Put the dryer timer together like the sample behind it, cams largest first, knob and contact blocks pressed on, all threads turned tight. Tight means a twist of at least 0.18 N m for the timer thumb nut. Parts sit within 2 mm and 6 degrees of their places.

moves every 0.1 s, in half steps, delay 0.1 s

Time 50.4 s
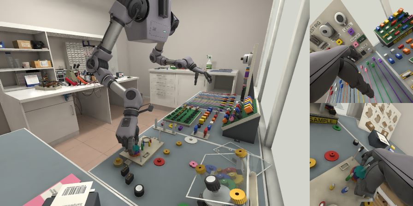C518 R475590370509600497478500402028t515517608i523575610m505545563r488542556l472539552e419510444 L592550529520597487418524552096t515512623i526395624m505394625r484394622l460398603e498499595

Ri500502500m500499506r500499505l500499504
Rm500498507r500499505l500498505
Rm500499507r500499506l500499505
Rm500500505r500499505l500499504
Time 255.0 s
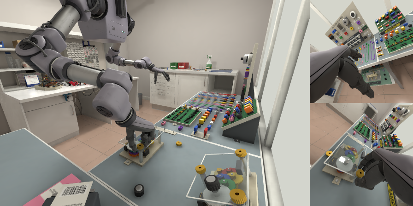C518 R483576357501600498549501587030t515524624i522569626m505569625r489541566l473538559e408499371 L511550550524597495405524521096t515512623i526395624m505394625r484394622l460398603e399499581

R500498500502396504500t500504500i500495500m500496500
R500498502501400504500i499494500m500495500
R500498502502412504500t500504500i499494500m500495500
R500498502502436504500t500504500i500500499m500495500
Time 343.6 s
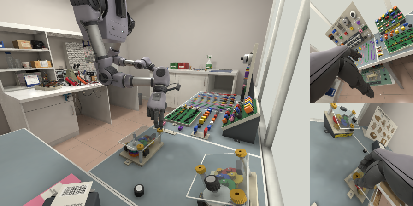C518 R503569388500600500478500402035t515520626i523575627m505564623r489540566l473538559e432523442 L511550550523597495405524521096t515512623i526395624m505394625r484394622l460398603e399499581

Rt501472497i503525497m500484458
Rm500494475
Rt500492498m500498491
Rm500500495
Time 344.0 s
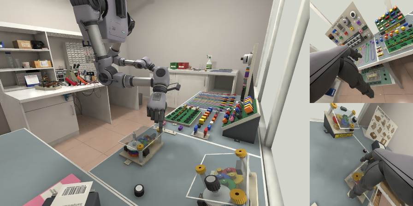C518 R503569388500600500478500402069t515490624i526603625m505544579r489540566l473538559e432523442 L511550550523597495405524521096t515512623i526395624m505394625r484394622l460398603e399499581

hold
R496486501t500503501i500497500
R492464499500502498500t500507501i500494500
R480442499499506496500t500510501i499491500
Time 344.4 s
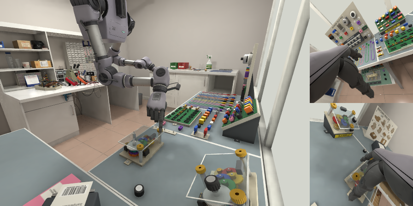C518 R503568388500600500478500402070t515488623i526602626m505544575r489540566l473538559e432523442 L511550550523597495405524521096t515512623i526395624m505394625r484394622l460398603e399499581

R463424497499508494500t499511500i499493499
R445422497499512490500t499511500i499493499
R429430495498516486500t500511500i499492500
R417446497498518484500t500511500i499490500
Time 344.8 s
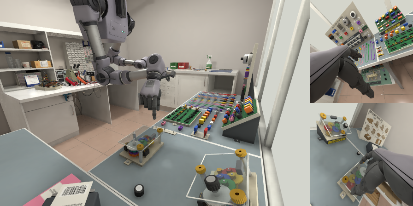C518 R494551388507600499471501404049t515503624i524590626m505544575r489540566l473538559e424523445 L511550550523597495405524521096t515512623i526395624m505394625r484394622l460398603e399499581

R411460495498520482500t500511500i499489500
R419476496498518484500t500511500i499489500
R441492498497512490500t500510500i499489500
R455504498497510492500t500508500i499493500
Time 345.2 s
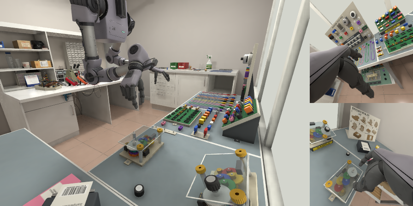C518 R478544387518598496460504408032t515514624i523578626m505544575r489540566l473538559e411522447 L511550550523597495405524521096t515512623i526395624m505394625r484394622l460398603e399499581

R462516499499510492500t500507500i499495500
R460534499499510492500t500500499i499495499m500500499
R462550499499508492500t501515497i498481495m500500497r500501498l500500498
R470558500499506494500t500501500i500499500m500500499r500500501l500499500
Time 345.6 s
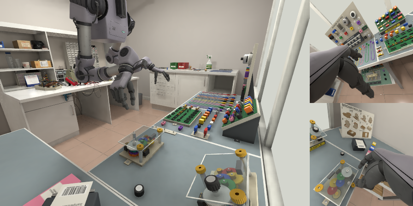C518 R468549386524597493453505412019t515522624i522569625m505544574r489540566l473538559e395519448 L511550550523597495405524521096t515512623i526395624m505394625r484394622l460398603e399499581

R482560500t501507499i500495499r500501500l500500499
R494556501t500495501i501509502m500500502r500500501l500500501
R500556500m500500501
R500556500
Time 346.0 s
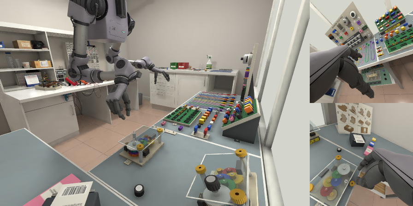C518 R465562386526596492451506413012t515527623i522565625m505544574r489541566l473537559e390517446 L511550550523597495405524521096t515512623i526395624m505394625r484394622l460398603e399499581

R500554500i500502501
R500554500
R500556500
R500552500
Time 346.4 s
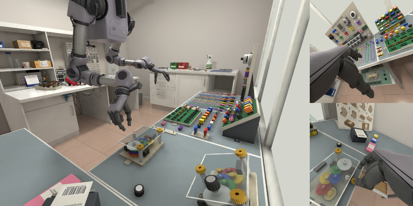C518 R465574386526596492451506413017t515525624i522569626m505544574r489540566l473538559e390517445 L511550550523597495405524521096t515512623i526395624m505394625r484394622l460398603e399499581

R500546500
R500534500
R500516500
hold
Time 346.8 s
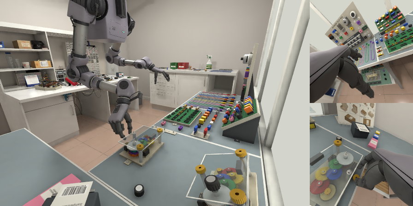C518 R465582386526596492451506413017t515525624i522569626m505544574r489540566l473538559e391518444 L511550550523597495405524521096t515512623i526395624m505394625r484394622l460398603e399499581

hold
hold
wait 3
R498518500
R496536499
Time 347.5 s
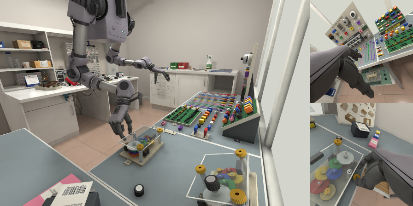C518 R465584386526596492451506413017t515525624i522569626m505544574r489540566l473538559e391518444 L511550550523597495405524521096t515512623i526395624m505394625r484394622l460398603e399499581

R498540498
R500534498
R500528500500500498500
R498522500
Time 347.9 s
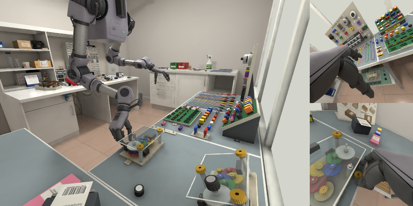C518 R464592386526596492451506413017t515525624i522569626m505544574r489540566l473538559e393519442 L511550550523597495405524521096t515512623i526395624m505394625r484394622l460398603e399499581

R498512500
R500504498
R500502500
Rt500501500i500498500
Rt500504500i500495500
hold
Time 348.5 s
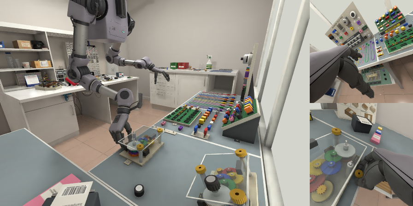C518 R464593386527596492451506413016t515525624i522567626m505544574r489540566l473538559e393519442 L511550550523597495405524521096t515512623i526395624m505394625r484394622l460398603e399499581

Ri500495500
Rt500499500i500498499
Rt500504499i499494498m500500499r500500499
Rt501509498i499490497m500500497r500500497l500500498
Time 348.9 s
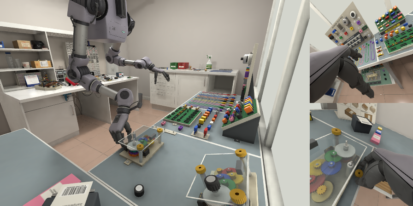C518 R464593386527596492451506413013t515526624i522564626m505544574r489540566l473538559e393519442 L511550550523597495405524521096t515512623i526395624m505394625r484394622l460398603e399499581

Rt501513497i499488496
Rm500500497r500500497l500500497
Rt501510498i499491497m500500497r500500497
Rt502506499i500495499m500500497l500500498
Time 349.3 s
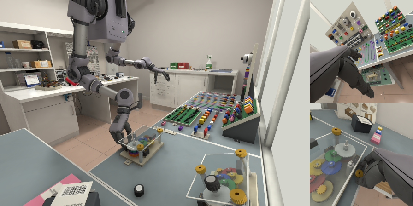C518 R464593386527596492451506413010t514528624i522563625m505544571r489540563l473538557e393519442 L511550550523597495405524521096t515512623i526395624m505394625r484394622l460398603e399499581

Rt502505499i500496499m500500497r500500497l500500498
Rm500500497l500500498
R500498500m500500497r500501498l500501498
R500486500
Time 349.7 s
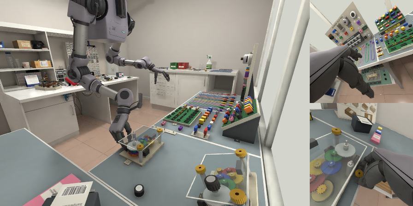C518 R464593386527596492451506413011t515528624i522563625m505544567r489540559l473538555e393519442 L511550550523597495405524521096t515512623i526395624m505394625r484394622l460398603e399499581

R500470500
R500448500l500501500
R502432500
R508424499500494500500i499494499
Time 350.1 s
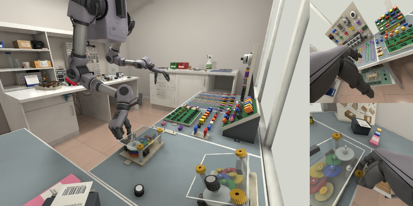C518 R464585386527596492451506413011t515528624i522563625m505544566r488541559l473539554e390518443 L511550550523597495405524521096t515512623i526395624m505394625r484394622l460398603e399499581

R514424498500488500500t501507498i499493498l500500499
R516436498500486500500t501508498i499492498m500501499r500501499l500501498
R516450498500486500500t501510498i499490497m500501498r500501498
R516472498500488500500t502511498i499489497
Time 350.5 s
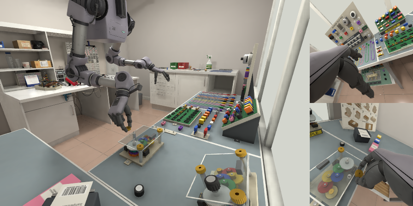C518 R467570386527596494459506409011t515528624i522563626m505544565r488542558l472540552e389517444 L511550550523597495405524521096t515512623i526395624m505394625r484394622l460398603e399499581

R516488498502488500500t502512497i499488496m500500498l500500499
R516502498502486500500r500501499
R516512496500486500500
R516518498500486500500
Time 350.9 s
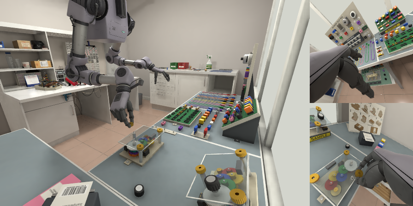C518 R470568386528596498467507406010t514528624i522563626m505545563r488543556l472540551e390517443 L511550550523597495405524521096t515512623i526395624m505394625r484394622l460398603e399499581

R514518498500486498500
R508520499t502510498i499491497
R502518500500496500500t502506499i499494498
R502510500t502504499i499496499m500500501r500499501l500500501
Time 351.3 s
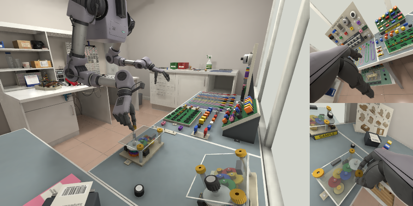C518 R472572385528596500475507403011t514528624i522563625m505545563r488543556l472540551e390518441 L511550550523597495405524521096t515512623i526395624m505394625r484394622l460398603e399499581

Rt502505499m500500502
R500500500r500499502l500500502
Rm500500502
hold
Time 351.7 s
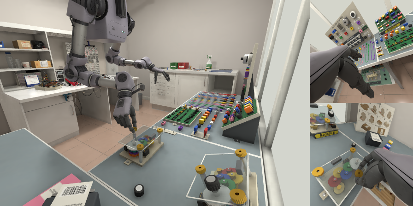C518 R473573385528596500476507403012t515528624i522564626m505545565r488542558l472540553e390518441 L511550550523597495405524521096t515512623i526395624m505394625r484394622l460398603e399499581

R500500500
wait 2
R500500500
R500502500497500504500
R498506500495500505500
R500508502496500502500
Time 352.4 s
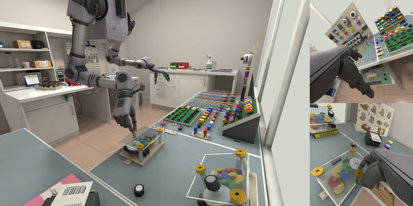C518 R473573385526597499476505403012t515528624i522564626m505545565r488542558l472540553e391518442 L511550550523597495405524521096t515512623i526395624m505394625r484394622l460398603e399499581

R498508500
R500508498
R500510498
R500508500
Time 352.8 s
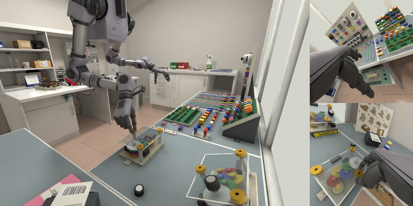C518 R472575385526597498476504403012t515527624i522563626m505545565r488542558l472540553e391518442 L511550550523597495405524521096t515512623i526395624m505394625r484394622l460398603e399499581

Rt501507498i500494498
R500500500t501509498i500492498m500500499r500500499l500500499
Rm500500498
Rr500501498l500500498
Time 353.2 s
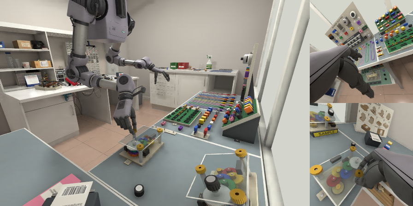C518 R472576385526597498476504403011t515528624i522563626m505545564r488542557l472540552e391518442 L511550550523597495405524521096t515512623i526395624m505394625r484394622l460398603e399499581

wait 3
R500500500t501510498i499491497m500500499
Rt501508498i500493498
Rt501503499i500498499m500501500
Rt500499500i500501500m500500501
hold
Rt500499500i500501500
Rt500499500i500501500
Rt500497500i500503500
Rt500495500i500506500m500499503r500499503l500499502
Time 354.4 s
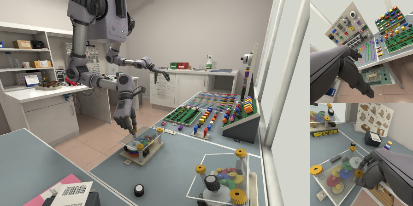C518 R472576385526597498476504403015t515525624i522565626m505545564r488543556l472540551e391518442 L511550550523597495405524521096t515512623i526395624m505394625r484394622l460398603e399499581

R500498500t500496500m500499506r500499505l500499504
Rt500498500m500499507r500499505l500499505
Ri500501500m500500506r500499505l500499505
Rt500501500m500500505r500499505l500499504
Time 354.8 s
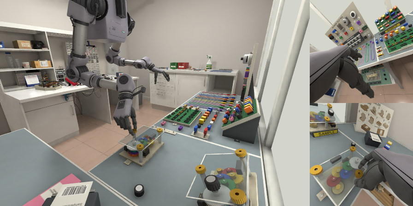C518 R472575385526597498476504403020t515522624i523571626m505543571r488542561l473539556e391518442 L511550550523597495405524521096t515512623i526395624m505394625r484394622l460398603e399499581

Rr500498504l500499503
Rr500499503
Rl500500501
R500498500
R500488500
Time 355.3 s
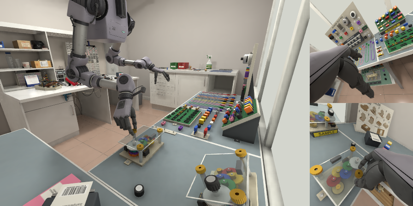C518 R472575385526597498476504403019t515523624i523571626m505543574r489540566l473538559e391518442 L511550550523597495405524521096t515512623i526395624m505394625r484394622l460398603e399499581

R500476500
R500472500
R500474500
R500484500
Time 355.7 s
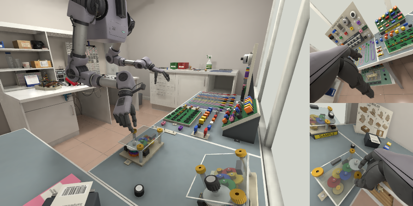C518 R472570385526597498476504403019t515523624i523571626m505543574r489540566l473538559e391518443 L511550550523597495405524521096t515512623i526395624m505394625r484394622l460398603e399499581

hold
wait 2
Rt500496501i500505501m500500504
Rt500486502i502517502m500504522
Rt500474501i503528500m500527543
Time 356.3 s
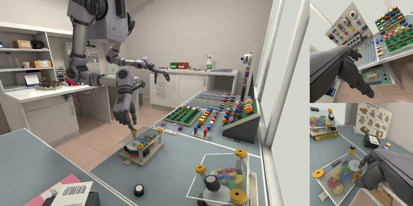C518 R472569385526597498476504403022t515521625i523573626m505543576r489540566l473538559e391518443 L511550550523597495405524521096t515512623i526395624m505394625r484394622l460398603e399499581

Rt500470498i503528498m500552545
Rt500478497i502519497m500556529
Rm500537508
Rm500518500
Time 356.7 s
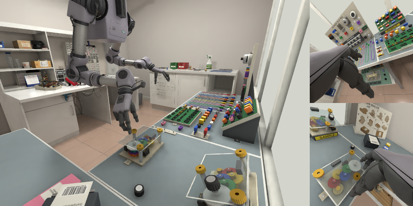C518 R472569385526597498476504403095t515490624i526605625m505595626r489540566l473538559e391518443 L511550550523597495405524521096t515512623i526395624m505394625r484394622l460398603e399499581

hold
R500500500500500502500t500501500i500498500m500497500
R502500500501500510500t500504501i499495500m500491500
R506500499502500518500t500508501i499492500m500488500
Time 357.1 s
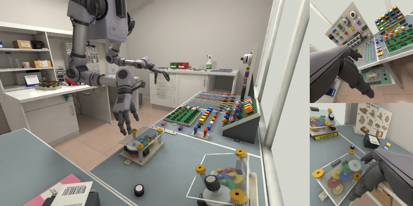C518 R472569385525597498476504403096t515488623i526603625m505605625r489540566l473538559e391518443 L511550550523597495405524521096t515512623i526395624m505394625r484394622l460398603e399499581

R512500498501500524500t500510501i499491499m500488500
R512502498502500528500t500511500i499491499m500489500
R510502501503500526500t500511500i499490500m500489500
R506500499503500520500t500511500i499490500m500489500
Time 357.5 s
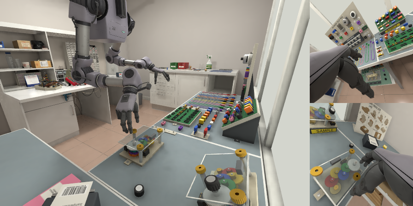C518 R473570385509600499475501403076t515499624i525592625m505589625r489540566l473538559e400521442 L511550550524597495405524521096t515512623i526395624m505394625r484394622l460398603e399499581

R502500500t500511500i499489500m500489500
R500500500501500504500t500511500i499489500m500489500
Rt500511500i499489500m500490500
Rt500510500i499494500m500495500
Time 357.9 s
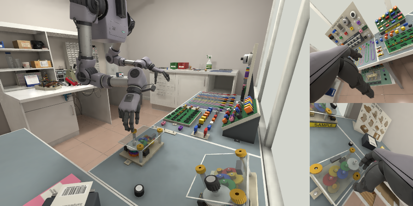C518 R474570385499600500475500403047t515514624i523577625m505574625r489540566l473538559e405522441 L511550550523597495405524521096t515512623i526395624m505394625r484394622l460398603e399499581

Rt500509500i500495500m500497500
Rt500503500i500497500
Ri500499500m500500501
Rt500503500i500498500m500497500r500500499
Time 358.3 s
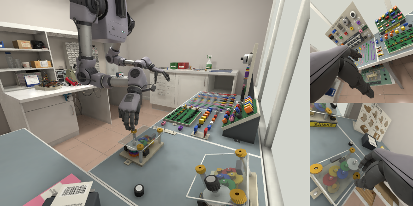C518 R474570385500600500475500403031t515523624i523570625m505569626r489540566l473538559e405522441 L511550550523597495405524521096t515512623i526395624m505394625r484394622l460398603e399499581

Rt500501500i500499500m500499500r500499500
Rt500503499m500498499r500499500
R500502500t500501500i500499500m500501500r500500501
R500512500
R500520500m500501500
R500524500
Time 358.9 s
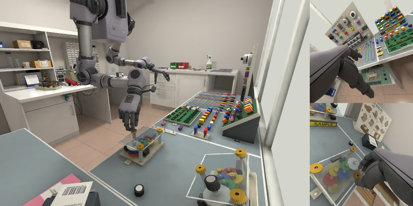C518 R474572385500600500475500403029t515525624i522569625m505569625r489540567l473538559e405522441 L511550550523597495405524521096t515512623i526395624m505394625r484394622l460398603e399499581

R500524500
R500514500
hold
hold
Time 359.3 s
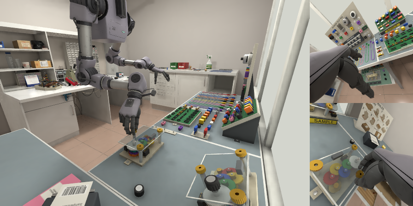C518 R474575385500600500475500403029t515525624i522569625m505569625r489540567l473538559e405522441 L511550550523597495405524521096t515512623i526395624m505394625r484394622l460398603e399499581

R500500500498470500500
R500500502500438500500
R496500502500414500500
R498500500500396498500
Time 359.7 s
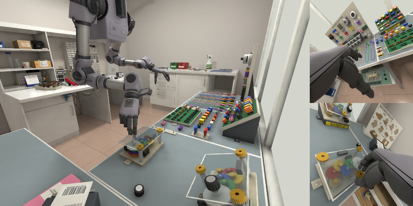C518 R474575385499600500505500400029t515525624i522569625m505569625r489540567l473538559e399521441 L511550550523597495405524521096t515512623i526395624m505394625r484394622l460398603e399499581

R498500500500392498500
R498498500500388500500
R498498502502390500500
R500498500502388498500
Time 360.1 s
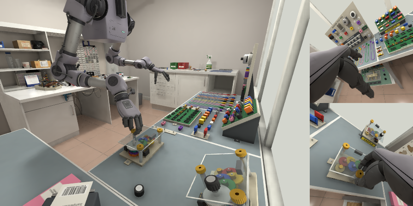C518 R474575386499600500582501443029t515525624i522569625m505569625r489540567l473538559e378512424 L511550550523597495405524521096t515512623i526395624m505394625r484394622l460398603e399499581

R498498500502390498500
R498498500502390500500
R498498498502390500500
R500498498502390500500
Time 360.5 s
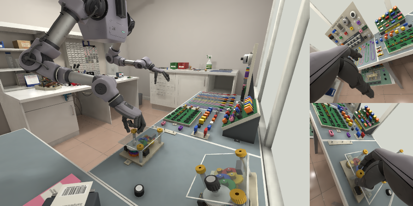C518 R473575386499600499598501521029t515525624i522569625m505569625r489540567l473538559e375501393 L511550550523597495405524521096t515512623i526395624m505394625r484394622l460398603e399499581

R500498498502390500500
R500498500504388499500
R500498500504392501500
R502496500502390502500t500502500i500499500m500499500
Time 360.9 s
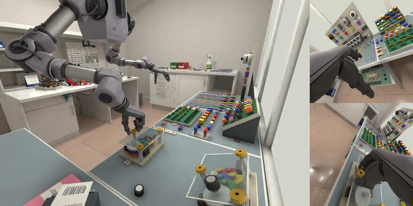C518 R473576385500600499552501585029t515525624i522569625m505569625r489540567l473538559e389499379 L511550550523597495405524521096t515512623i526395624m505394625r484394622l460398603e399499581

R502498500502388502500t500505500i500496500m500496500
R502498500502394502500t500505500
R500498500502410502500t500505500i500496500m500495500
R500498500500434502500t500504500i500495500m500495500
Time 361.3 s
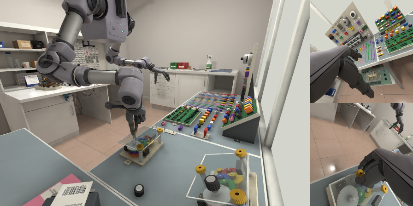C518 R473575385501600500479500598022t515529625i522566625m505566625r489540567l473538559e407511387 L511550550524597495405524521096t515512623i526395624m505394625r484394622l460398603e399499581

R500498500500490502500t500499500i500498500m500501500
R500500500500544502500t500507498i500497499m500497499r500500499
R498500498500580502500t500515495i500495498m500495497r500500497l500500497
R500500500500598500500t501516495i500494498m500493497
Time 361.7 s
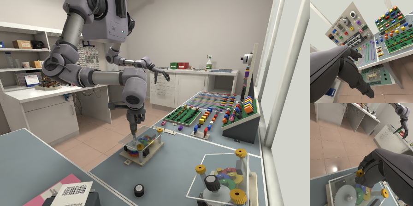C518 R473575385499600500500500600019t515531624i522564625m505565625r489540566l473538559e403508384 L511550550523597495405524521096t515512623i526395624m505394625r484394622l460398603e399499581

R500500502500606498500t502516495i499493498m500492497r500500497
R501500504500606498500t502517495i499491498m500491497r500500497l500500498
R502500502500606498500t503518494i499491497r500500497l500500498
R502498502500608498500r500500497l500500498
